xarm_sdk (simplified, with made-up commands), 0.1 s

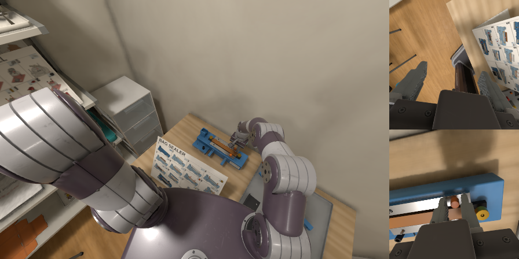R 528 -142 88, 0 0 -100, -44 -90 0, 25. L 173 411 391, 0 1 -100, 48 -88 0, 94. Base. Camera 16 17 905, 59 13 -80, 22 -97 0
right.set_servo_cartesian([528.1, -142.1, 88.1, -180.0, -0.1, -25.9])
right.set_gripper_position(230)
left.set_servo_cartesian([172.5, 411.0, 391.0, -179.7, -0.3, 28.6])
left.set_gripper_position(850)
base.move(0.0, 0.0, 0.0)

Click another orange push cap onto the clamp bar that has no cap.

right.set_servo_cartesian([527.3, -141.6, 89.9, -180.1, 0.1, -25.9])
right.set_gripper_position(271)
left.set_servo_cartesian([172.0, 411.5, 390.6, -179.7, -0.2, 28.6])
base.move(-0.1, -0.1, 0.0)
